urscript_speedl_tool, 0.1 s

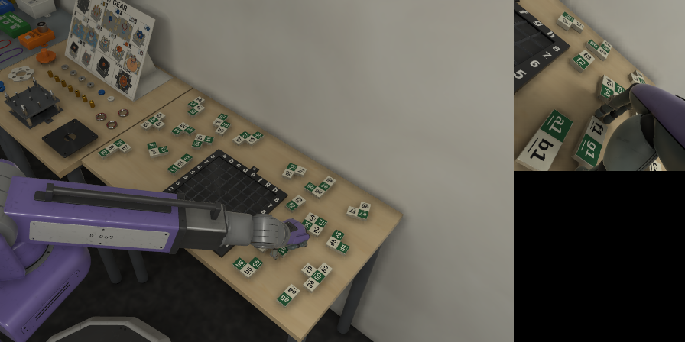R 104 1088 706, 1 100 1, 71 -2 71, 68, tips 15 6 122, 24 89 123, 6 89 123, -9 31 78, -18 32 70. Base. Camera 1907, 2 74 67, 100 -2 0

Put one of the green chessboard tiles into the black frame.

speedl(in_tool([-0.002, 0.000, 0.008, 0.00, 0.00, 0.00]), a=5)
rq_move(69)
set_thumb([0.000, 0.000, 0.000])
set_index([0.000, 0.000, 0.000])
set_middle([0.000, 0.000, 0.000])
set_ring([0.000, 0.000, 0.000])
set_little([0.000, 0.000, 0.000])
set_base([0.000, 0.000, 0.00])
